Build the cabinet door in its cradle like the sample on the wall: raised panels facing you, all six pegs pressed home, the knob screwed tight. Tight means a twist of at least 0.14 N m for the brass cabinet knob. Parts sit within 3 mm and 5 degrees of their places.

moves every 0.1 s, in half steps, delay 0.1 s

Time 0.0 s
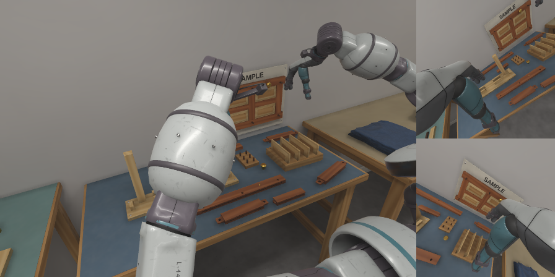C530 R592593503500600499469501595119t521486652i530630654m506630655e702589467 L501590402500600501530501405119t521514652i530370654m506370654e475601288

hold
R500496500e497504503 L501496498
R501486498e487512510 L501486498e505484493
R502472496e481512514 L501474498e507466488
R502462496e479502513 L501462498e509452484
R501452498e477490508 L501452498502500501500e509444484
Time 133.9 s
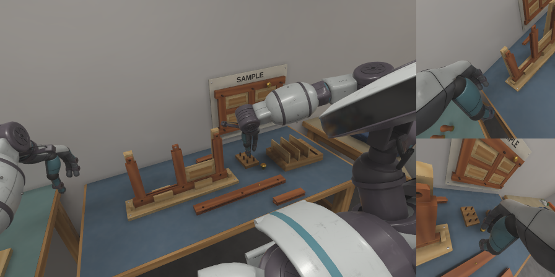C530 R541655487501600499544501590027t521534653i533582654m509582654e637573455 L373618406500600501509501400061t521483653i534401655m509401654e408589275

R614500575501536498500e566506488
R614502575501536498500e560508488
R614500575503536499500e558508487
R615502573501536498500e554510487
R614498575503536499500e547508488
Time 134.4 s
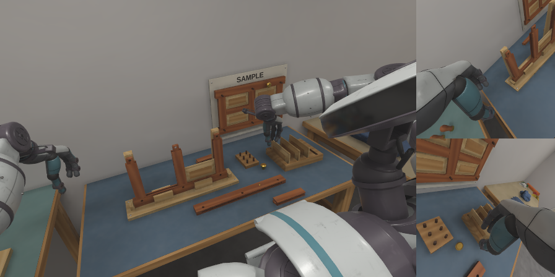C530 R571656507501600499570500571027t521534653i533582654m509582654e655574452 L373618406500600501509501400061t521483653i534401655m509401654e408589275

R614500575503536499500e539508488
R615502573503536499500e534510490
R615502573501536498500e527508491
R606502569501534498500e519512494
R595506561500530500500e516512495
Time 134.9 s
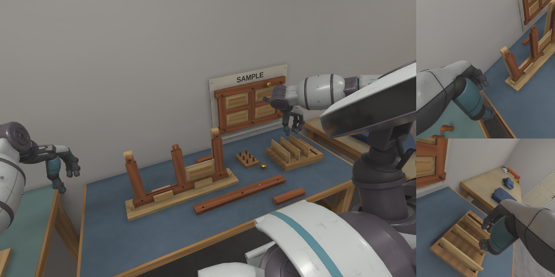C530 R600656526501600499589500545027t521534653i533582654m509582654e665577449 L373618406500600501509501400061t521483653i534401655m509401654e408589275

R570524544500520500500e507514499
R534546521
R509560504501502498500
R499554497
R498534499
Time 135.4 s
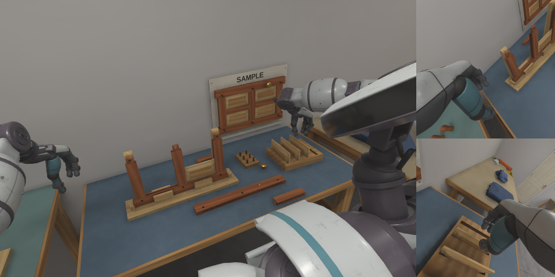C530 R612665534500600499594500534027t521534653i533582654m509582654e667582449 L373618406500600501509501400061t521483653i534401655m509401654e408589275

hold
hold
hold
hold
hold
hold
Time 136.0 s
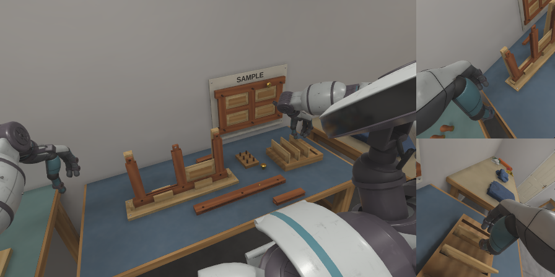C530 R612668533501600499594500534027t521534653i533582654m509582654e666584449 L373618406500600501509501400061t521483653i534401655m509401654e408589275

hold
R498526499
R496552498e487520507
R496564498e485522508
R497554501501498498500
R500546500
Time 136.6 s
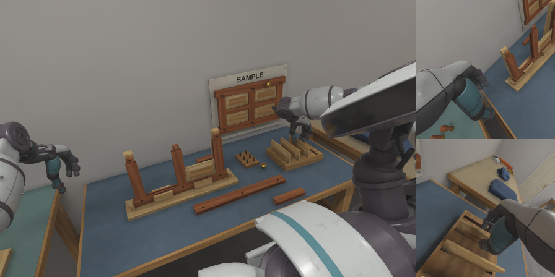C530 R611676533501600499594500534027t521534653i533582654m509582654e665587450 L373618406500600501509501400061t521483653i534401655m509401654e408589275

R501538498
R500520500
hold
hold
hold
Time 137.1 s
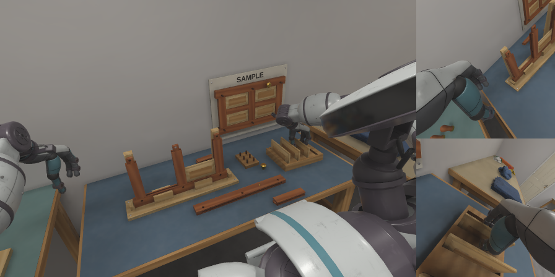C530 R612684533502600499594499534027t521534653i533582654m509582654e663591451 L373618406500600501509501400061t521483653i534401655m509401654e408589275

hold
Rm500499500
Rt500503500i500496500m500496500
hold
Ri500496500m500496500
Rt500503500i500496500m500496500
Ri500496500m500496500
Ri500496500m500496500
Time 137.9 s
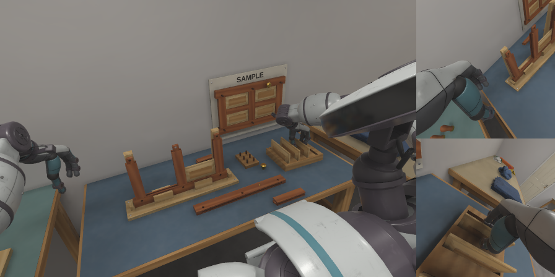C530 R612684533502600499594499535019t521537653i533577654m509577654e663591451 L373618406500600501509501400061t521483653i534401655m509401654e408589275

Rt500502500i500496500m500496500
Rt500503500i500501500m500495500
Rt500503501m500501500
Rt500503501
Rt500504500
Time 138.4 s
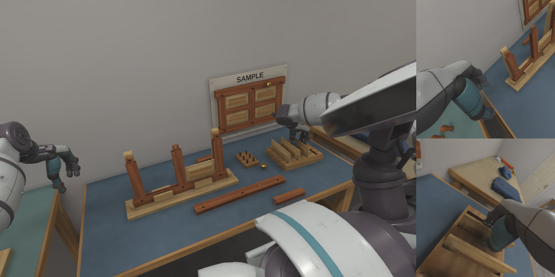C530 R612684533502600499594499534012t522541653i533575654m509573655e663591451 L373618406500600501508501400061t521483653i534401655m509401654e408589275

Rt500506500
Rt500502500m500499500
Rt500507498i500496499m499495498
Rt501513495i499493498m499492497
R500498500t502517494i499491497m499491496
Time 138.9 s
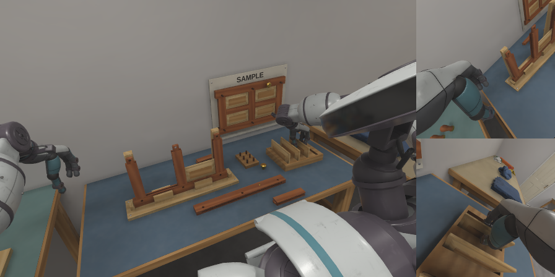C530 R611684533502600499594499535010t522544654i534575654m509575655e663591451 L373618406500600501509501400061t521483653i534401655m509401654e408589275

R502474501
R502446501m500491496
R502428501e513464493
R500426500500498500500e510462494
R490416497500492500500e510462494
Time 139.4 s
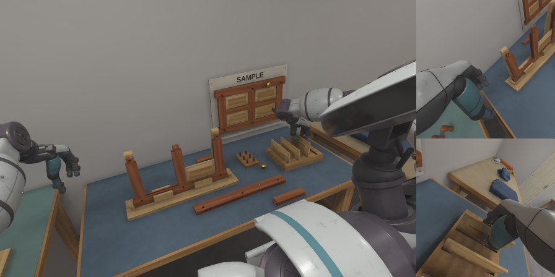C530 R612675533501600500594499535008t522545653i534574654m509574654e665587450 L373618406500600501508501400061t521483653i534401655m509401654e408589275

R479404494500484500500e511456492
R470388489498478499500e514450489
R465372485498476499500e512442486
R463368484500474500500e513442484
R463366484500474500500e508442484
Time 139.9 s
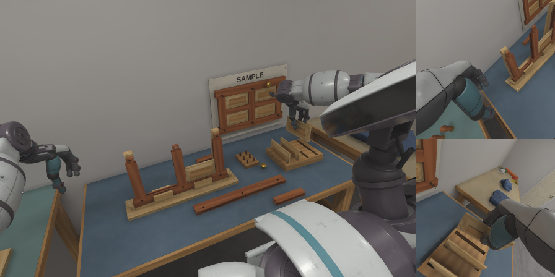C530 R606649531502600499588499548008t522545653i534574654m510574654e668575447 L373618406500600500509500400061t521483653i534401655m509401654e408588275

R462370483499474502500e503444486
R454372481497474501500e498446486
R437382475500472500500e484448492
R416402467500470500500e472456497
R394430458500468500500e460464504
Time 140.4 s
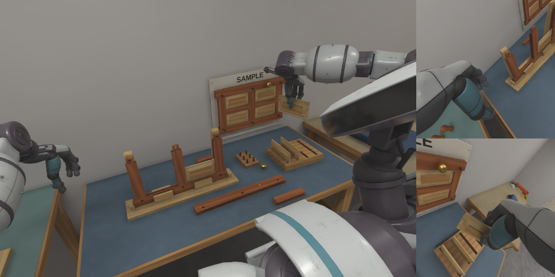C530 R594616526501600500574499568008t522545653i534574654m510574654e669560444 L373618406500600501508501400061t521483653i534401655m509401654e408589275

R380456453500468500500e447474512
R372480452499472502500e439480514
R370496451497474501500e435484514
R371500449499474502500e429488516
R371498449500474500500e426488514
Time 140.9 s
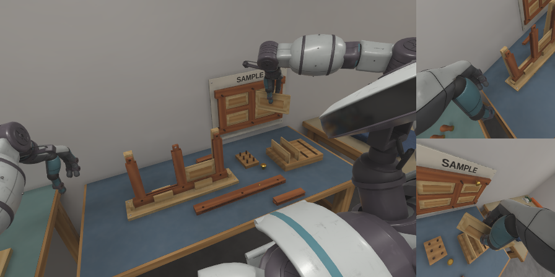C530 R564605514501600500553500585008t522545653i534574654m510574654e655553446 L373618406500600500509500400061t521483653i534401655m509401654e408589275

R372500447499474502500e424492513
R371500449499474502500e417488510
R371500449499474502500e418492508
R371498449499474502500e414496506
R371500449499474502500e411496503
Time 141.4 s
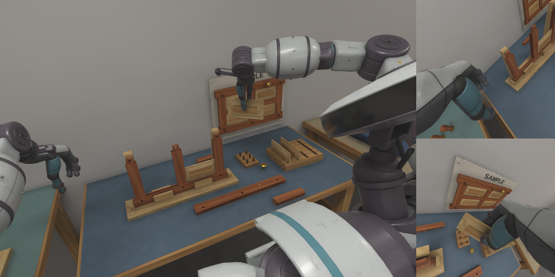C530 R531605501501600500532500595008t522545653i534574654m510574654e634551449 L373618406500600500509500400061t521483653i534401655m509401654e408588275

R371500449501472503500e411498500
R372498447502472501500e408498496
R372500447500474500500e405502493
R371498449499474502500e405502488
R371500449501474503500e407504485
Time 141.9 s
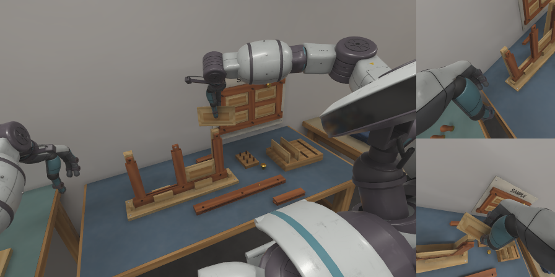C530 R498605487501600500509500600008t522545653i534574654m510574654e609550448 L373618406500600500509501400061t521483653i534401655m509401654e408588275

R371502449501474503500e404508481
R371500449499472502500e404508477
R371500449499472502500e402514473
R373498450501472503500e402514469
R376504449501474503500e405520466
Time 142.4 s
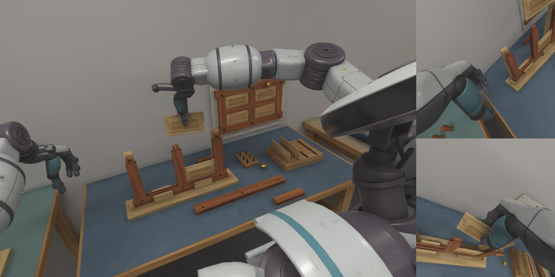C530 R464605474501600499484501599008t522545653i534574654m510574654e583552442 L373618406500600501509501400061t521483653i534401655m509401654e408588275

R380500453501476503500e404538468
R395502459499478502500e417544470
R418510468499482502500
R449518481501488503500
R477526493
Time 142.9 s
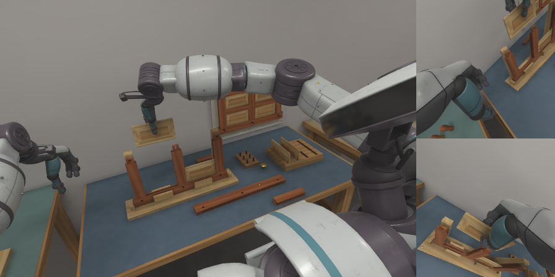C530 R435606462501600498464502593008t522545653i534574654m510574654e560560433 L373619406500600500509500400061t521483653i534401655m509401654e408589275

R496520500
hold
hold
R500500500
hold
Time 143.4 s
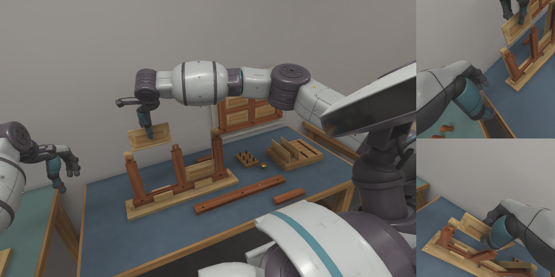C530 R432610461500600499462501593008t522545653i534574654m510574654e558563433 L373618406500600501508501400061t521483653i534401655m509401654e408589275

hold
hold
R499508497503498499500
R498516495504496500500
R496520494
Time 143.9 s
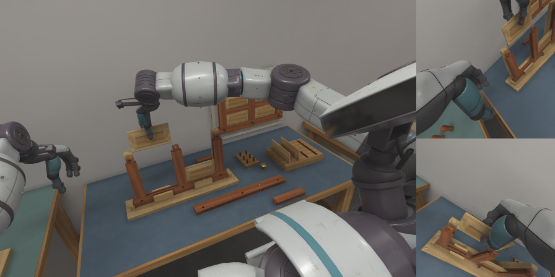C530 R432611461500600500461500592008t522545653i534574654m510574654e558563433 L373618406500600501509501400061t521483653i534401655m509401654e408589275

R499518497502498501500
R498520499
R500522500
R498526499
R500528500
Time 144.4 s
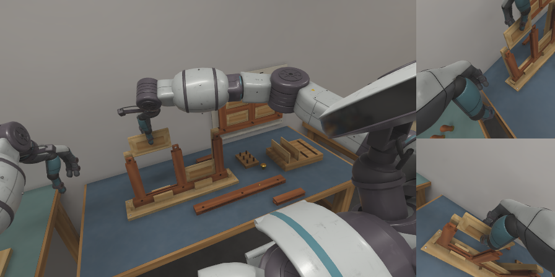C530 R432617460500600501460499592008t522545653i534574654m510574654e558566434 L373618406500600501509501400061t521483653i534401655m509401654e408589275

R500526500e498530508
R500524500e500532509
R500522500e497526505
R500516500
R501516498
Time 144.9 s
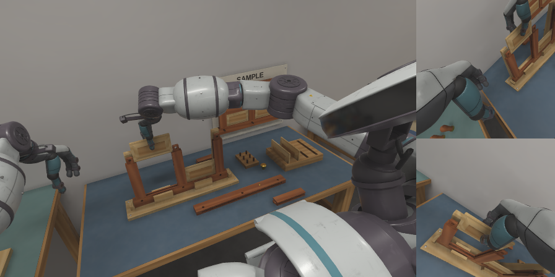C530 R432623460500600501460499592008t522545653i534574654m510574654e558572436 L373618406500600501509501400061t521483653i534401655m509401654e408589275

R500514500
R500510500
hold
hold
hold
R500512500
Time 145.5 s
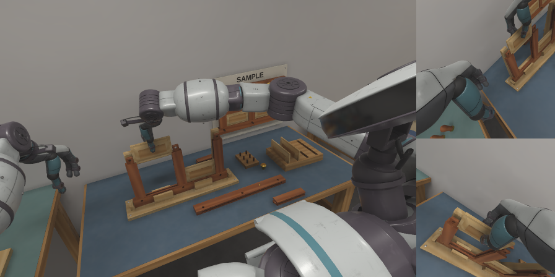C530 R432625460500600501460499592008t522545653i534574654m510574654e558574436 L373618406500600501509501400061t521483653i534401655m509401654e408589275

R500524500
R500534500
R500532500
R500534500
R500536500
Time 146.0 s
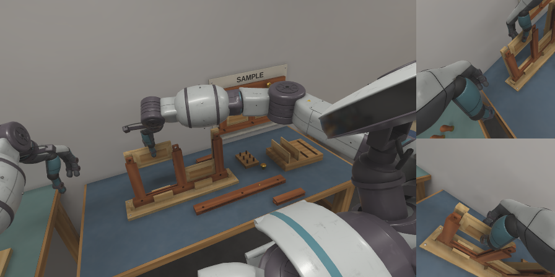C530 R432632460500600501460499592008t522545653i534574654m510574654e558577437 L373618406500600501508501400061t521483653i534401655m509401654e408589275

R500546500
R500552500e502546505
R500554500e502552505
R500554500e496540503
R500554500
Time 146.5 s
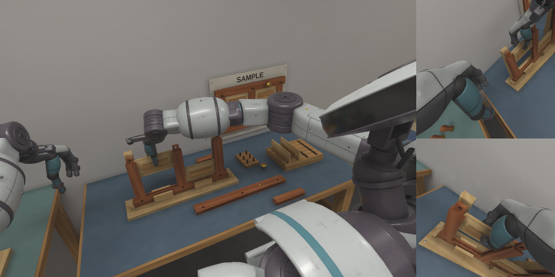C530 R432645460500600501460499592008t522545653i534574654m510574654e558586438 L373618406500600501509501400061t521483653i534401655m509401654e408588275

R500552500
R500552500e502544501
R500552500e500556500
R500554500
R500554500
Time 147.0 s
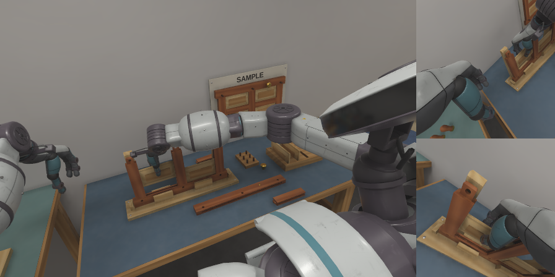C530 R432658460500600501460499592008t522545653i534574654m510574654e558597438 L373618406500600501509501400061t521483653i534401655m509401654e408589275

R500548500
R500544500
R500532500
R500522500
R500516500
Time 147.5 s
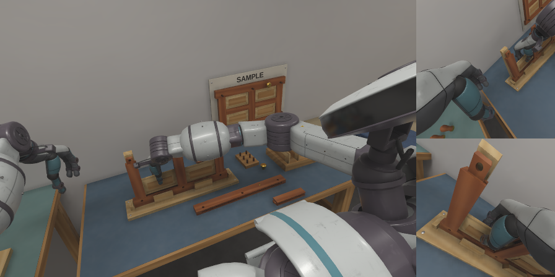C530 R432670460500600501460499592008t522545653i534574654m510574654e558605437 L373618406500600501509501400061t521483653i534401655m509401654e408589275

R500514500
R500510500
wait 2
Rt501512496i499494498m499493497
Rt500504499i500498499m500498499
Rt500499500i500501500m500501500
hold
Ri500501500m500501500
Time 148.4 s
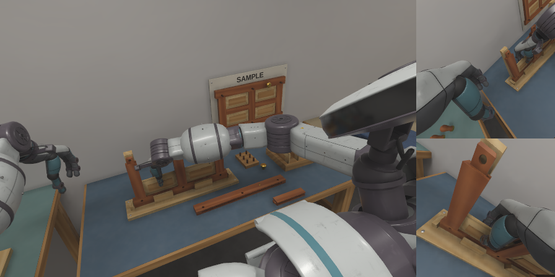C530 R432672460500600501460499592010t522544653i534575654m510574654e558607437 L373618406500600501508501400061t521483653i534401655m509401654e408589275

Rt500499500i500501500m500501500
Rt500497500i500503500m500503500
Rt500491500i500507500m500507500
Rt500489500i500510500m500509500
Rt500488500i500512501m500511501
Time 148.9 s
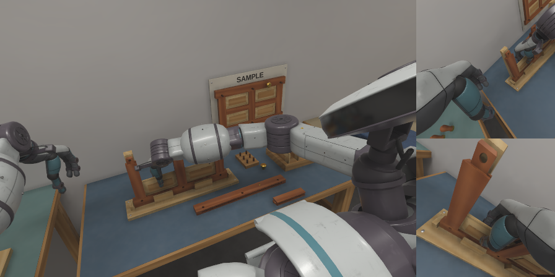C530 R432672460500600501460499592018t522540653i534579654m510578654e558607437 L373618406500600501509501400061t521483653i534401655m509401654e408589275

Rt500489500i500512501m499511501
Rt500489500i500511500m499511500
Ri500506500m500506500
Ri500502500
Ri500499500
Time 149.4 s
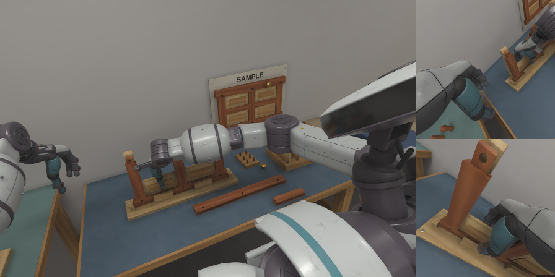C530 R432672460500600501460499592052t521522653i534596655m509595655e558607437 L373618406500600501509501400061t521483653i534401655m509401654e408589275

hold
R500496500
R500472500e501478503
R504444497e504464506
R508424484e511456510
R515424465e519462512
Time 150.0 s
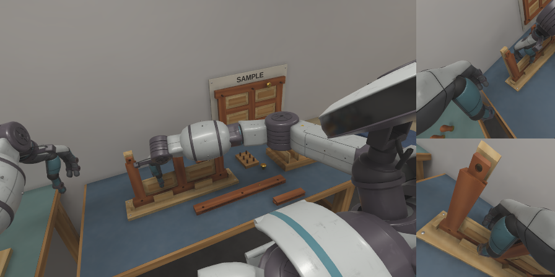C530 R432667460500600501460499592054t522521653i534595655m509595655e558603438 L373618406500600501508501400061t521483653i534401655m509401654e408589275

R529438434e526466515
R545456406e531474518
R567470397498502499500e546482525
R590474415e560484532
R612484451e580490540
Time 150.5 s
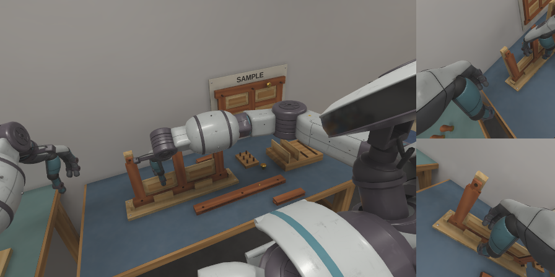C530 R441652442499600502460498592054t522521653i534595655m509595655e565595442 L373618405500600501508501400061t521483653i534401655m509401654e408588275

R629492484e603496545
R638498506e619500544
R638500515496502498500e626498539
R637504517e627500532
R638504515e631500525
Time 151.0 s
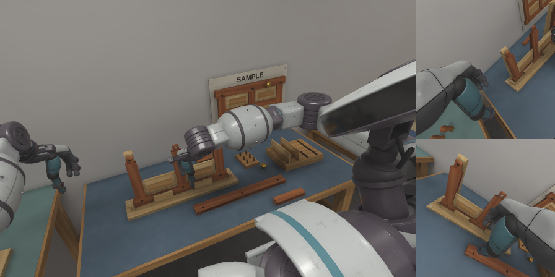C530 R473650437498600501461498592054t522521653i534595655m509595655e592594453 L373618406500600501508501400061t521483653i534401655m509401654e408588275

R638502515e634500518
R637500517e634498509
R639502518497502496500e638500502
R639502518e642500493
R639502518e645500483
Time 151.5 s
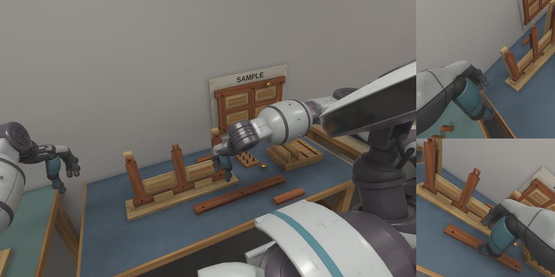C530 R508650441499600500462499592054t522521653i534595655m509595655e627594457 L373618406500600501508501400061t521483653i534401655m509401654e408588275

R638502515499502497500e645498474
R638502515e652498464
R638504515e652500451
R637510517e654504438
R631524516e645510429
